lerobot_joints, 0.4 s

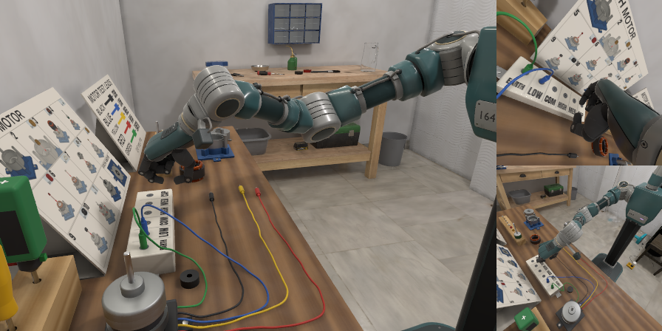R joints 64 17 -42 66 10 -92 35, 729 -185 927, -6 -27 -96, 95 -31 3, 9, tips 17 30 107, 18 64 108, 6 43 74, -10 41 66, -21 40 59. Torso joints 647. Base. Camera 773 449 1222, -29 -88 -38, -95 32 -1
{"j1.pos": 63.9, "j2.pos": 16.8, "j3.pos": -42.1, "j4.pos": 65.8, "j5.pos": 10.3, "j6.pos": -91.7, "j7.pos": 35.1, "grip.pos": 9, "thumb_x.pos": 17.3, "thumb_y.pos": 30.0, "thumb_z.pos": 106.7, "index_x.pos": 17.5, "index_y.pos": 64.5, "index_z.pos": 107.8, "middle_x.pos": 5.8, "middle_y.pos": 43.3, "middle_z.pos": 74.1, "ring_x.pos": -9.6, "ring_y.pos": 40.6, "ring_z.pos": 65.7, "little_x.pos": -21.2, "little_y.pos": 39.8, "little_z.pos": 58.7, "t1.pos": 646.6, "forward.pos": 0.0, "left.pos": 0.0, "turn_left.pos": 0.0}

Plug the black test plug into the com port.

{"j1.pos": 56.2, "j2.pos": 28.5, "j3.pos": -47.6, "j4.pos": 83.5, "j5.pos": 6.6, "j6.pos": -99.0, "j7.pos": 28.0, "grip.pos": 10, "thumb_x.pos": 17.2, "thumb_y.pos": 29.3, "thumb_z.pos": 106.3, "index_x.pos": 17.5, "index_y.pos": 63.8, "index_z.pos": 107.5, "middle_x.pos": 5.8, "middle_y.pos": 42.8, "middle_z.pos": 73.7, "ring_x.pos": -9.6, "ring_y.pos": 41.0, "ring_z.pos": 65.2, "little_x.pos": -21.2, "little_y.pos": 38.8, "little_z.pos": 59.7, "t1.pos": 646.5, "forward.pos": 0.0, "left.pos": 0.0, "turn_left.pos": 0.0}
